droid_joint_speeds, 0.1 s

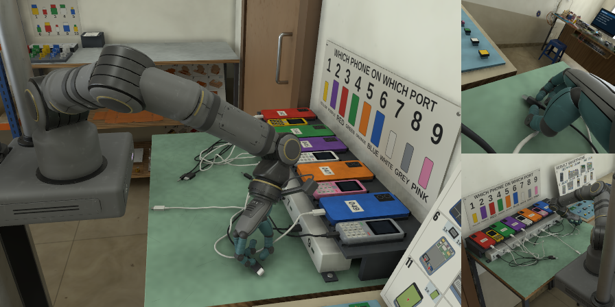R joints 56 65 52 87 97 -93 0, 428 -279 10, 14 -34 -93, -89 -45 3, 4, tips 15 27 91, 15 51 91, 5 37 62. Torso joints 565. Base. Camera 297 -776 502, 14 88 -46, 99 -15 1

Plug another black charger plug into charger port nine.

[0.06, 0.10, 0.10, -0.02, -0.12, -0.07, 0.01, 0.95, 0.000, 0.000, 0.000, 0.000, 0.000, 0.000, 0.000, 0.000, 0.000, 0.000, 0.000, 0.000, 0.00]
